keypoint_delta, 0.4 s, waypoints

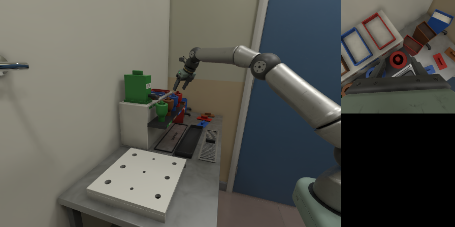R 61 164 1008, -34 86 37, 74 0 67, 71. Base. Camera 437, 1 31 95, 100 -3 0

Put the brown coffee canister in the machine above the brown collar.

R502490497500500500500500500 B500500500
